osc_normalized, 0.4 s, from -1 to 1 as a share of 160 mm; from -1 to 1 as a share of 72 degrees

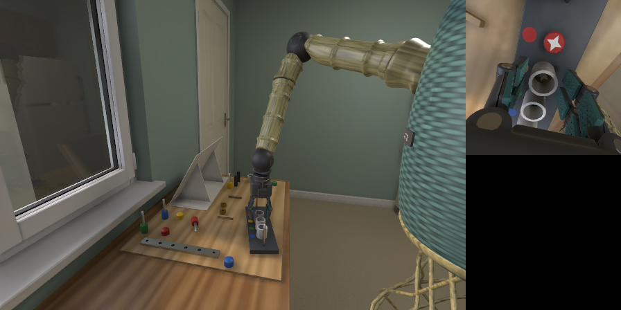R 571 -271 67, 0 0 -100, -91 -42 0, 53. Base. Camera 332 539 563, 39 -88 -28, -91 -41 1

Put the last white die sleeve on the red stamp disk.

[0.048, -0.098, 0.207, 0.000, 0.000, 0.000, 0.05, 0.000, 0.000, 0.000]
